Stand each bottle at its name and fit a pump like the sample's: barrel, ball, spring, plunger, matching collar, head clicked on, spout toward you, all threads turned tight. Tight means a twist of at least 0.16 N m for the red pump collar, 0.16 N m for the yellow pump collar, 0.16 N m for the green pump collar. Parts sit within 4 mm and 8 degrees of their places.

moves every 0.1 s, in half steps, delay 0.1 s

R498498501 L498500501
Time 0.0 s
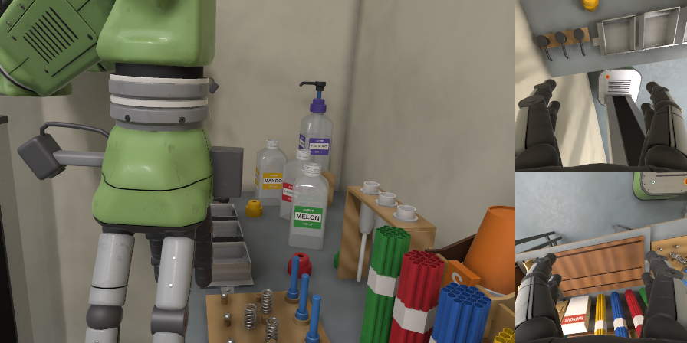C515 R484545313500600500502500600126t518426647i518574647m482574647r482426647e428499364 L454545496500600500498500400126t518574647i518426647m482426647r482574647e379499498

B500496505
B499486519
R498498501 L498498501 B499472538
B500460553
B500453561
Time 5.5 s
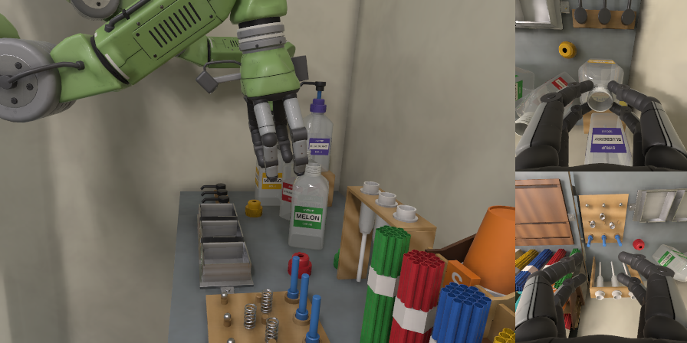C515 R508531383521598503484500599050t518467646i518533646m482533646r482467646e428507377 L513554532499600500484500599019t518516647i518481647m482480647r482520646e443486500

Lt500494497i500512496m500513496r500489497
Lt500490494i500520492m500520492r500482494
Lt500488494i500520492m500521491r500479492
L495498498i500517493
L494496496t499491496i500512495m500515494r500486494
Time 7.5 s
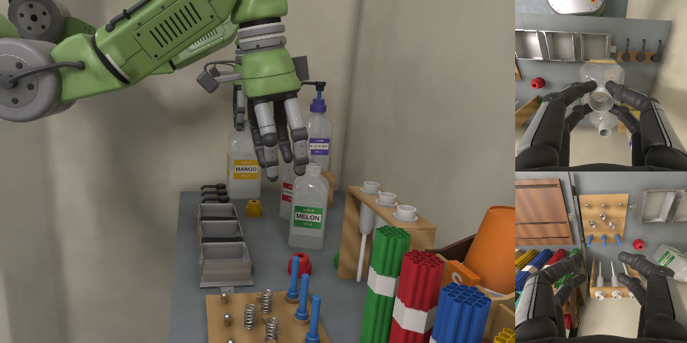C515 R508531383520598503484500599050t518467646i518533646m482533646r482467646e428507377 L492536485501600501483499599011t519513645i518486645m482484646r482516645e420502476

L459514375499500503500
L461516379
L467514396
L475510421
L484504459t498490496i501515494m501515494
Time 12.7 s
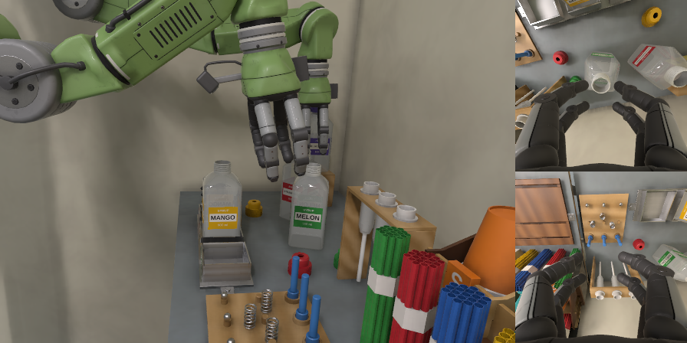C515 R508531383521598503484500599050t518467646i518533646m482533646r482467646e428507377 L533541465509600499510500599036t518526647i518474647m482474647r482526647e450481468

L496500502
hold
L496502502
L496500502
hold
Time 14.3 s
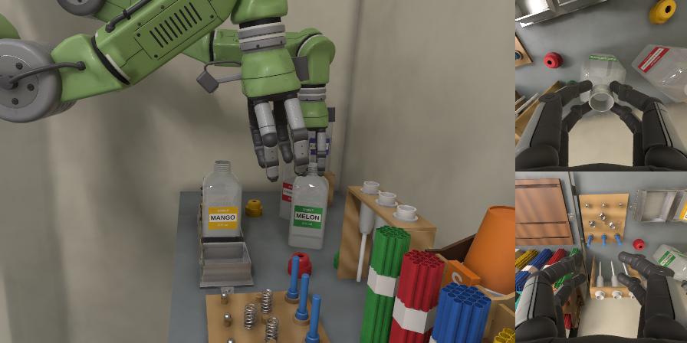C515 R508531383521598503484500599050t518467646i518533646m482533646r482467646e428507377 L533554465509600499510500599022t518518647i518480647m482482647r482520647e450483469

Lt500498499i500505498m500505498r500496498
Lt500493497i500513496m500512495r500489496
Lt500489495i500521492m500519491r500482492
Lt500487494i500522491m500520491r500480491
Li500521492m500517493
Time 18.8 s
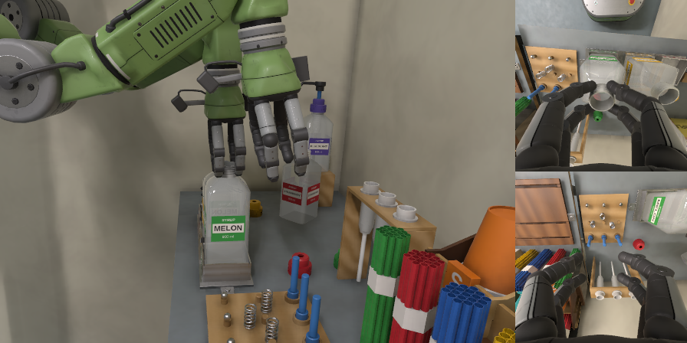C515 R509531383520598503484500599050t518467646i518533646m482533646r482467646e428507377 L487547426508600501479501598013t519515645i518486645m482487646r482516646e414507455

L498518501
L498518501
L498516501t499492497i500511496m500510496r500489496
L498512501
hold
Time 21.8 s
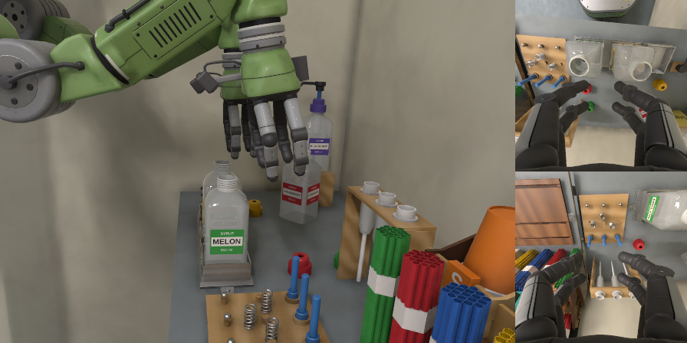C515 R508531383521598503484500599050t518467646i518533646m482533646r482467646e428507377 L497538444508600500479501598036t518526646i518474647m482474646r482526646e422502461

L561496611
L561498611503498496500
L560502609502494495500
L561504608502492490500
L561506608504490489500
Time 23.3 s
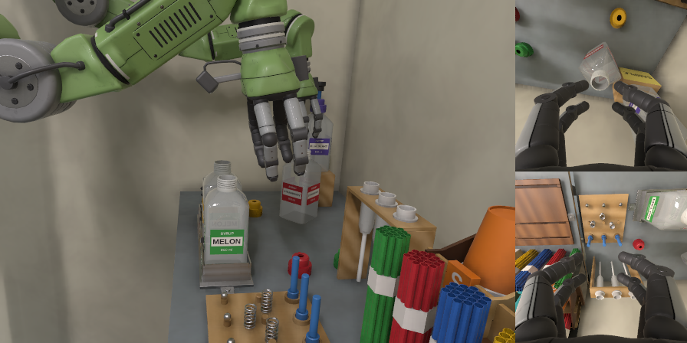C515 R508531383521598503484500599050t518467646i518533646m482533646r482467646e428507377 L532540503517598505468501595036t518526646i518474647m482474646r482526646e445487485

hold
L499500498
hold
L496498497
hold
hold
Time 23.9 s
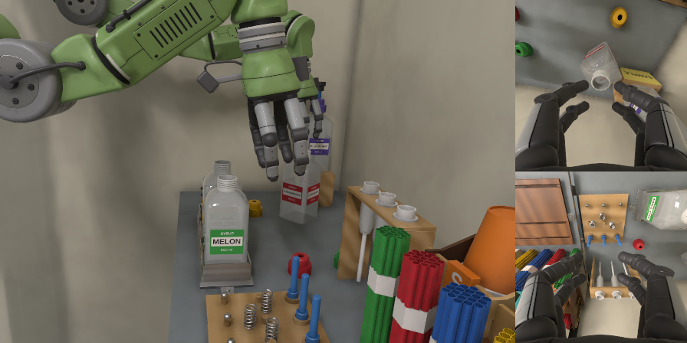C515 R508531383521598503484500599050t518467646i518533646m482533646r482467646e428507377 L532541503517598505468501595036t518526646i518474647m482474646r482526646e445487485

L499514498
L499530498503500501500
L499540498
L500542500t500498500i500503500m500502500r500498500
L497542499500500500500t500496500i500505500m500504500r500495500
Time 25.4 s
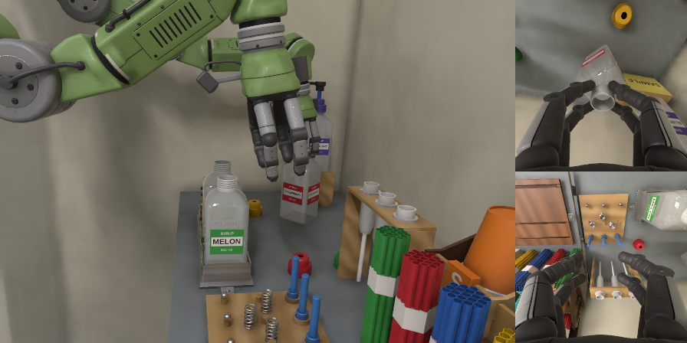C515 R508531383521598503484500599050t518467646i518533646m482533646r482467646e428507377 L532554502517598506468500595018t518518647i518485647m482484647r482523647e446488484

Li500507499
Li500507499
L497498499t500499500i500507499
L497496499i500507499
L498484501i500504499r500496499
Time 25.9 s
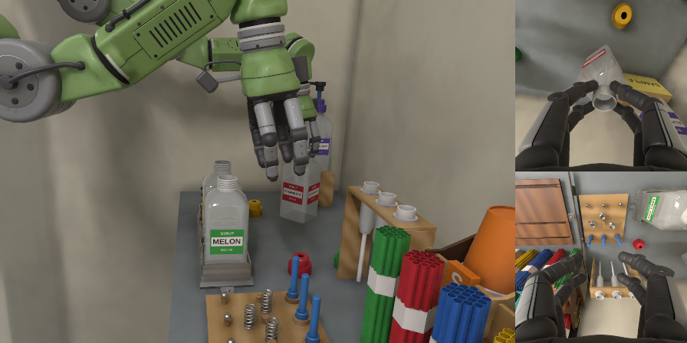C515 R508531383521598503484500599050t518467646i518533646m482533646r482467646e428507377 L532553502516598506468500595016t518520647i518488648m482484646r482525648e446488484

L496470500t500493497i500510495m500508497r500488496
L481458494t500488495i500515492m500516494r500481493
L463452484500502500500t500486494i500520489m500520491r500477491
L439448474500508500500m500518492
L415450468499520503500r500479492
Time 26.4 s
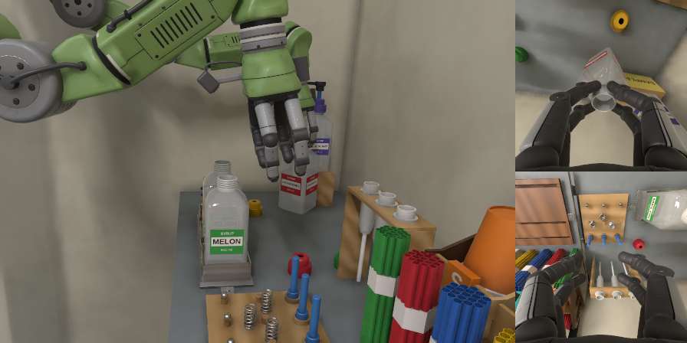C515 R509531383520598503484500599050t518467646i518533646m482533646r482467646e428507377 L528544501517598506469500595006t519514645i518492646m482486645r482522646e439494482

L400462464498546505500
L393472463499572507500
L389488465500582509500
L389498465502578508500
Re503502501 L389508465501554506500e413512482
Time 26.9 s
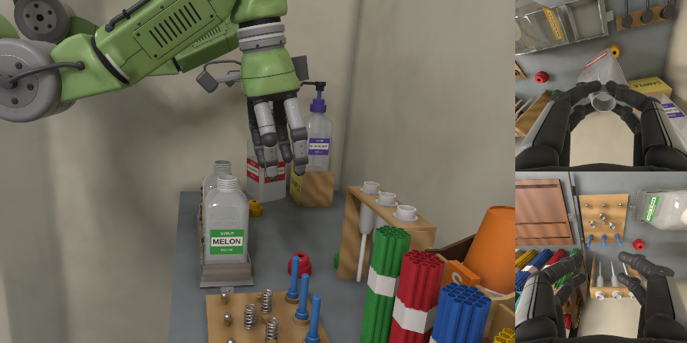C515 R508531383521598503484500599050t518467646i518533646m482533646r482467646e428507377 L501537491514599498521499598006t519514645i518492646m482486645r482522646e418503479

L394512465500528504500
R497498499 L411510472
L434510479
L463506489
hold
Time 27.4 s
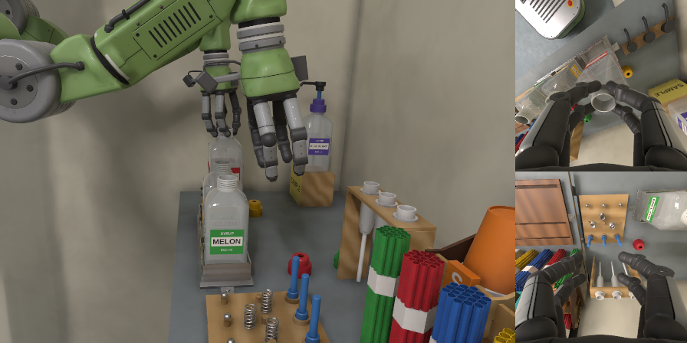C515 R508531383521598503484500599050t518467646i518533646m482533646r482467646e428507377 L479539483512599496539499592006t519514645i518492646m482486645r482522646e400507475

hold
hold
L496498497498502501500
L494498496496504502500
L494498496495506503500
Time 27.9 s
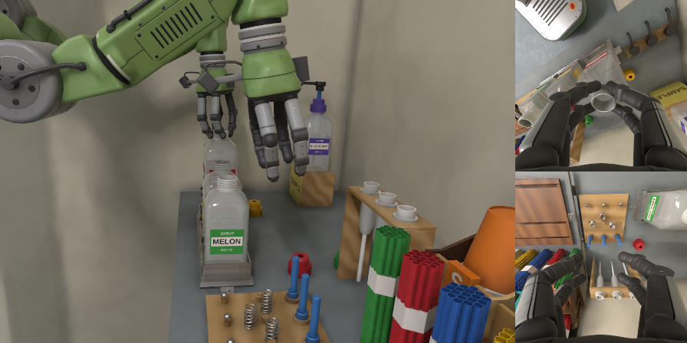C515 R508531383521598503484500599050t518467646i518533646m482533646r482467646e428507377 L478540483511599495540501592006t519514645i518492646m482486645r482522646e400506475

L496500495495506503500
L496500497
hold
L497498499
hold
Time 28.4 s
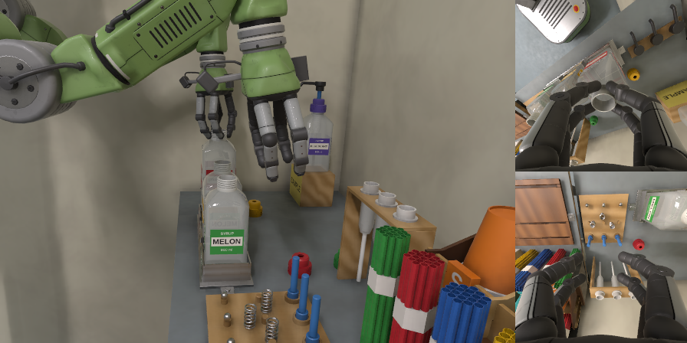C515 R508531383521598503484500599050t518467646i518533646m482533646r482467646e428507377 L478540482509599492542504590006t519514645i518492646m482486645r482522646e401506475

hold
hold
L500506500
L500514500
L500522500500502500500
L498526501
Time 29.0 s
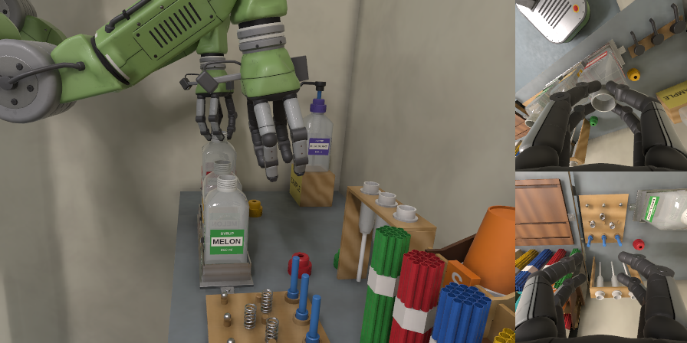C515 R508531383521598503484500599050t518467646i518533646m482533646r482467646e428507377 L478542482509599492543504590006t519514645i518492646m482486645r482522646e401507475

L497534499
L496538500
L497534499
L498526501
L498514501
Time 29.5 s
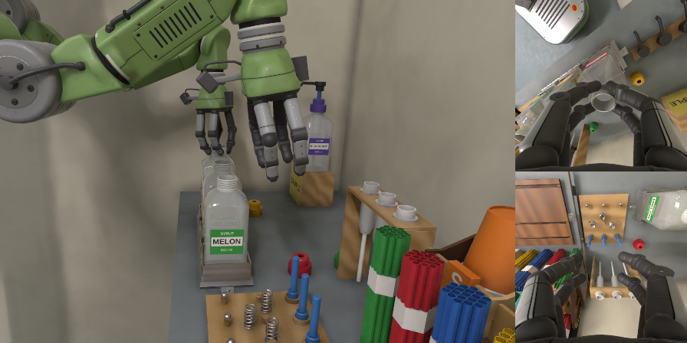C515 R508531383521598503484500599050t518467646i518533646m482533646r482467646e428507377 L478551482509599492543504590006t519514645i518492646m482486645r482522646e399511475

hold
hold
R512500510500502500500t500502500i500498500m500498500r500502500 L497500499t499491497i500518491m500517493
R530502521499504498500t500505500i500496500m500496500r500504500 Lt499496498i500510494m500510496r500485495
R553504536500508496500i500496500m500496500r500504500 Lt499505501i500494499m500498500r500496499
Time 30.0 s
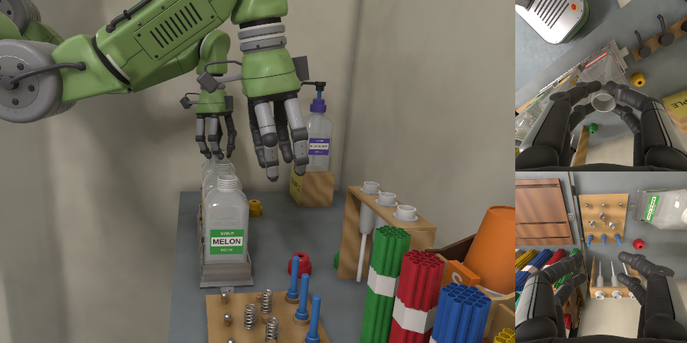C515 R510531384521598503485500599048t518468646i518532646m482532646r482468646e431507378 L478552482509599492543504590005t519514645i518492646m482486645r482522646e399511475

R570504553501514493500t500505500i500496500m500496500r500504500 Lt499511501i500483500m500489501r500503500
R583504562501518493500t500501500i500499500m500499500r500501500 Lt499512502i500481501m500488501r500505500
R590502565502522490500t500511497i500484496m500484496r500516496 L497496499t500511501i500483501m500488501
R591502567501524488500t500501500i500498500m500498500r500501500 L498478501t500504501i500493501m500495501
R591502567500524487500t500508498i500489497m500489497r500511497 L496460502t501500500i500499500m500499500r500501500
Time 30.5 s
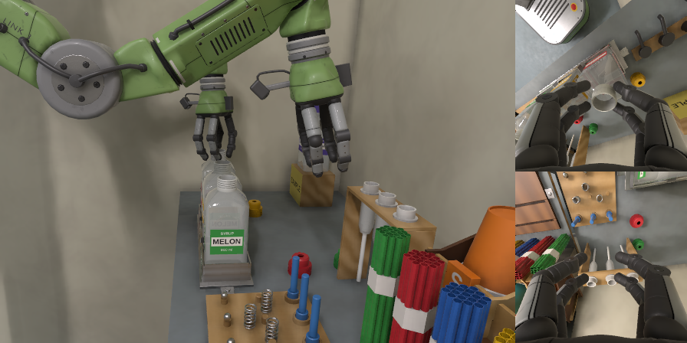C515 R532533398526597499501501600029t518478645i518522645m482522645r482478645e448504386 L478552482509599492543504590038t518527646i518473646m482473646r482526646e399511475

R591500567500522487500t500496502i500505502m500505502r500495502 L497452508499496498500t500498500
R588502566501520488500 L498450523499490498500t500499500
R572502556500514491500r500494502 L498456555501478497500i500501500
R554500543501510493500t500498500 L498460583500468496500
R527498523 L498466606501458493500
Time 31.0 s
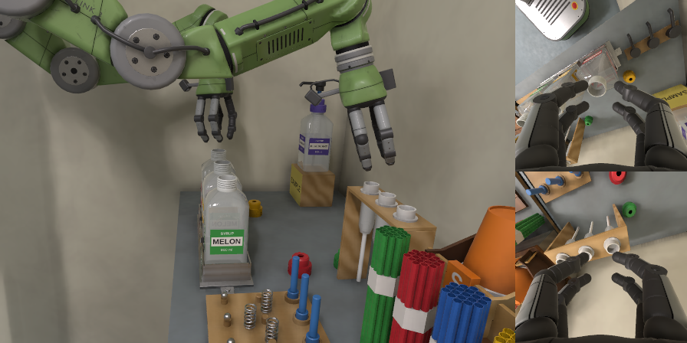C515 R554534415532594493518501598034t518475647i518525646m482525646r482475646e463494396 L478540491512599493533503595037t518526647i518474646m482473646r482526646e401507478

R506498508m500501500 L497470617503450492500
L497472622504448494500
L497472617504454494500
L496478597505466496500
L497484572503480496500
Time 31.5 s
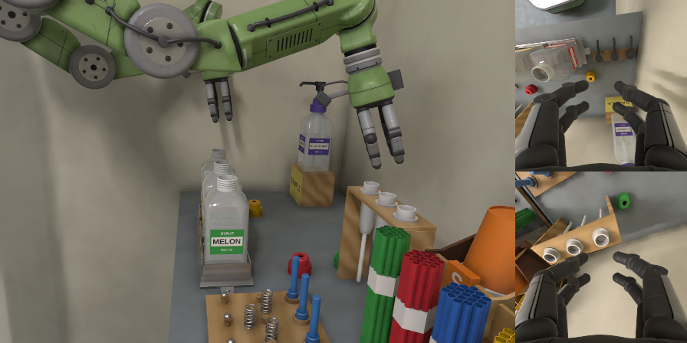C515 R556534417534594493519500598035t518474646i518525646m482526647r482475646e464493396 L478532521520598501491501600037t518526647i518474646m482474646r482526646e405505488

L500492540502490499500
hold
L497496499502500499500
hold
hold
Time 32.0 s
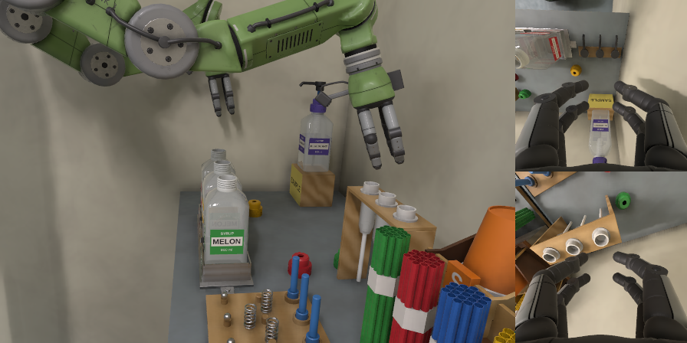C515 R556534417534594493519500598035t518474646i518525646m482526647r482475646e464493396 L478531529521598503485500599036t518526647i518474646m482474646r482526646e406504490

hold
R497498499
L500498496
R496498497 L498498496
hold
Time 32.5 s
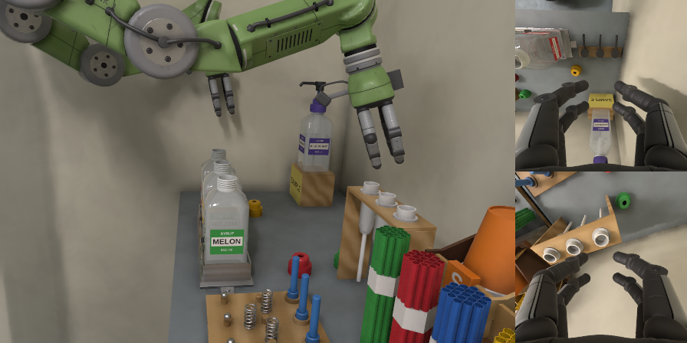C515 R556534417534594493519500598035t518474646i518525646m482526647r482475646e464493396 L478531529521598503485500599036t518526647i518474646m482474646r482526646e406504490

hold
hold
R495512503
R492526506
R493536504
R496540500t500502500i500497500m500497500r500502500
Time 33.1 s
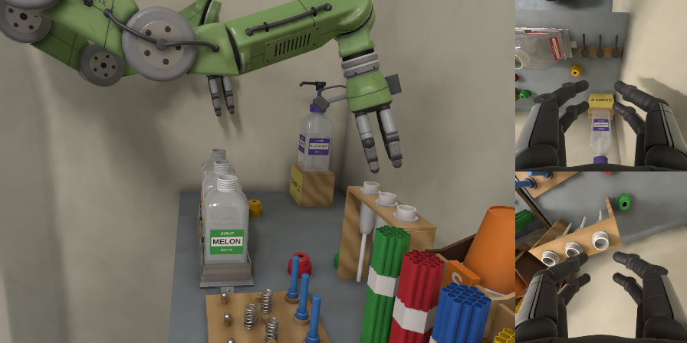C515 R555538417534594493519500598035t518474646i518525646m482526647r482475646e462495397 L478531529521598503485500599036t518526647i518474646m482474646r482526646e406504490

R496540497t500508500i500492500m500492500r500508500
R497532499t500501500i500498500m500498500r500502500
R497518499t500506499i500492498m500492498r500509498
R497504499t500503500i500496500m500496500r500503500
Rt500504500r500504500
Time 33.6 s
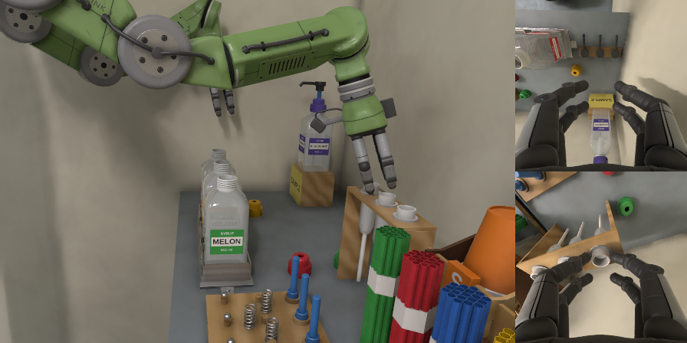C515 R555546417534594493519500598024t518479646i518519646m482519646r482481646e461497396 L478531529521598503485500599036t518526647i518474646m482474646r482526646e406504490

Rt500498500i500502501m500497501r500503501
Rt500503499i500495498m500497499r500503499
R499500498t500509497i500487495m500490496r500510496
Rt500512496i500484494m500487494r500512494
Rt500507497i500490496m500494497r500505497
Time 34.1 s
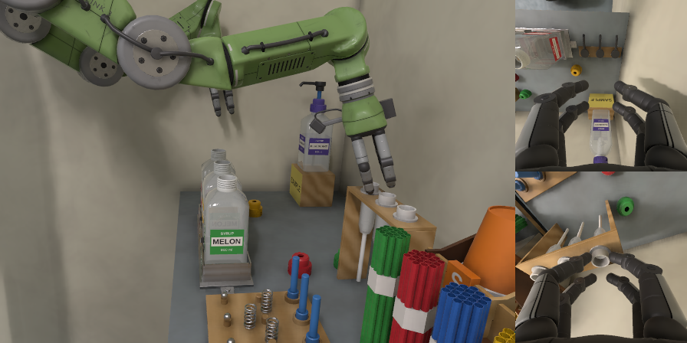C515 R555546417534594493519500598021t518481646i518518646m482512644r482489644e461497396 L478531529521598503485500599036t518526647i518474646m482474646r482526646e406504490

Rt500500499i500500499m500508502r500492502
Rt500495501i500506501m500517505r500483505
Rt500494501i500507501
Ri500507501
Rt500498500i500503500m500504500
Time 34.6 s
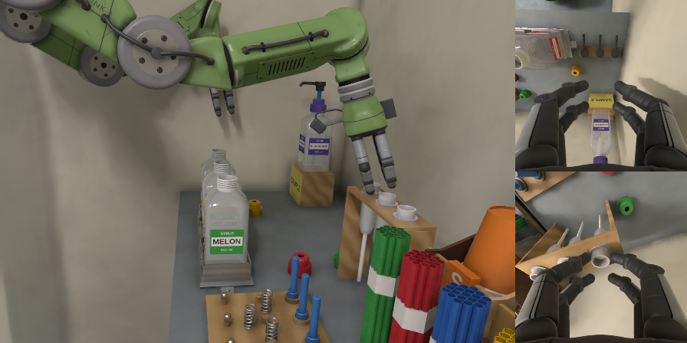C515 R555546417534594493519500598031t518476647i518523646m482522647r482478646e461497396 L478531529521598503485500599036t518526647i518474646m482474646r482526646e406504490

Rr500498500
hold
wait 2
R501500497
R503502496
R503502496
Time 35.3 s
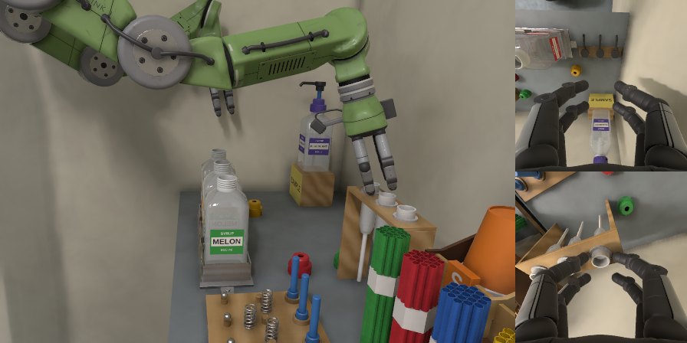C515 R556546417534594493519500598034t518475647i518525646m482524646r482475647e462496396 L478531529521598503485500599036t518526647i518474646m482474646r482526646e406504490

R503502496
hold
hold
hold
Rt500505500i500495500m500495500r500505500
Ri500490500
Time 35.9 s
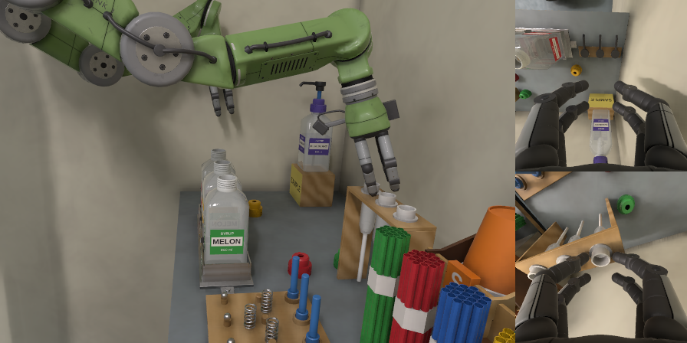C515 R556546417534594493519500598032t518476647i518524646m482524646r482476647e462496396 L478531529521598503485500599036t518526647i518474646m482474646r482526646e406504490

Rt500505500i500494500r500505500
Rt500505500i500496500m500495500r500505500
Rt500501500i500501500m500495500r500505500
Rt500503499i500497499m500498499r500503499
Rt500507497i500488496m500492496r500509496
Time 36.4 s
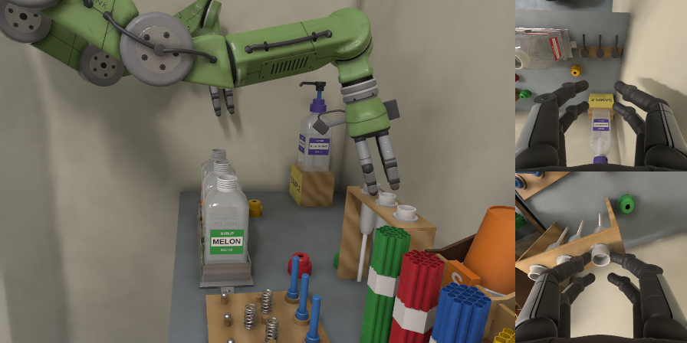C515 R557546417534594493519500598024t518480647i518520647m482516646r482484647e462496396 L478531529521598503485500599036t518526647i518474646m482474646r482526646e406504490

Rt500512495i500481493m500486494r500515493
Rt500514495i500479492m500484494r500516493
Rt500514495i500479492
Rt500514495
Rr500507498
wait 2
R497480499
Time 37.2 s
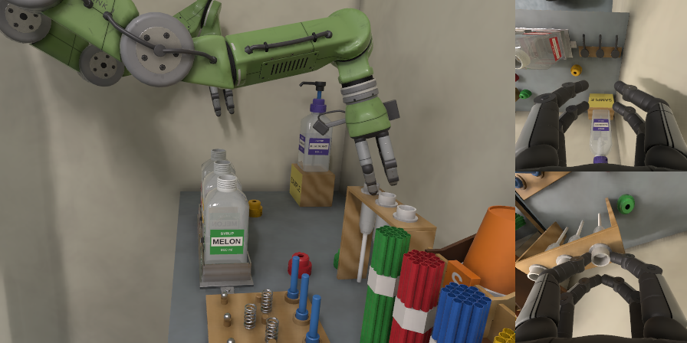C515 R557546417534594494519500598021t518481646i518518646m482506642r482494642e462496396 L478531529521598503485500599036t518526647i518474646m482474646r482526646e406504490

R497456499
R499422498500500500500t500512496i500482493m500496498r500504498
R499396498t500507498i500488496m500501501r500498501
R497376499i500489497m500502501r500497501
R497370499498498501500t500508497i500487496m500499500r500499500
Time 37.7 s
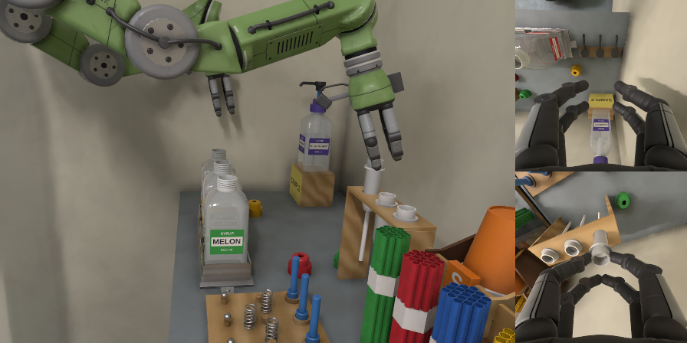C515 R557529417534594494519500598022t518481647i518519646m482507643r482493643e465490397 L478531529521598503485500599036t518526647i518474646m482474646r482526646e406504490

R498368501498494501500t500510496i500485494m500497498r500503498
R498374501501492502500t500512496i500483494m500495498r500505498
R496394502501492502500t500513495i500481492m500494497r500507497
R491422504500492500500t500514495i500479492m500493497r500508497
R473448522500492500500t500512496i500482493m500496498r500505498
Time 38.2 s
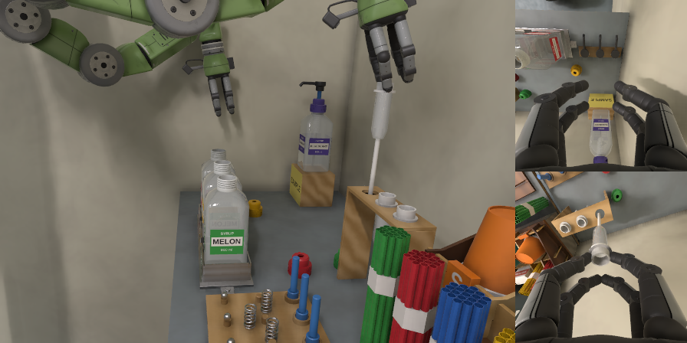C515 R556498418534594495513500599021t518481646i518518646m482506643r482494642e471476399 L478531529521598503485500599036t518526647i518474646m482474646r482526646e406504490

R452466543500492500500t500507498i500488496m500501501r500498501
R427480565498490501500i500489496m500502501
R410488580498488501500t500508497i500487495m500500499r500500499
R402496586500486500500t500510496i500485494m500497498r500503498
R400502587501484502500t500512496i500483494m500495498r500505498
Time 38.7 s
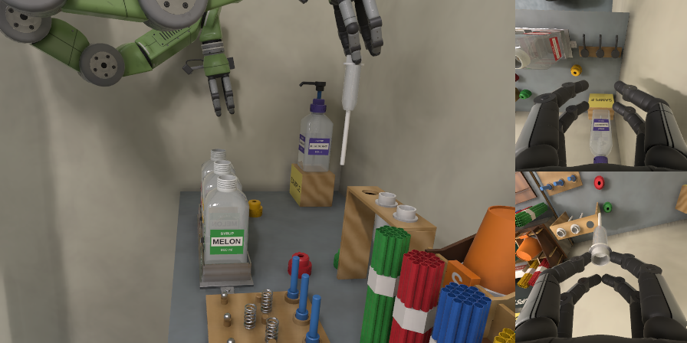C515 R540491433535594498504500600022t518481647i518518646m482508643r482493643e460478406 L478531529521598503485500599036t518526647i518474646m482474646r482526646e406504490

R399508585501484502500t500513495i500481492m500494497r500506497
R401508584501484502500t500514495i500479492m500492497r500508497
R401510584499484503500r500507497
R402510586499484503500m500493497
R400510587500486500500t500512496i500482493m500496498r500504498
